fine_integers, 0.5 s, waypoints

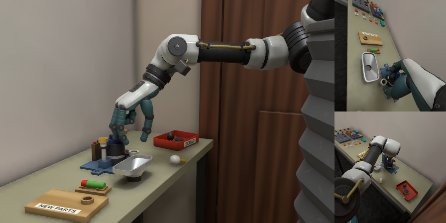R 421 -391 74, 0 0 -100, 92 40 0, 31, tips 15 24 124, 23 69 125, 7 70 125, -10 40 66, -22 39 59. Base. Camera 349 397 284, -1 -98 -18, -100 1 0
42075,-39112,7426,-17184,-26283,45,3074,1504,2386,12405,2336,6949,12498,665,6970,12494,-951,4037,6624,-2156,3914,5949,0,0,0

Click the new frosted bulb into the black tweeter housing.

42107,-39058,6537,-17196,-26286,36,2972,1502,2584,12405,2336,6760,12500,663,6774,12493,-954,4050,6628,-2141,3913,5954,-1,-10,-5
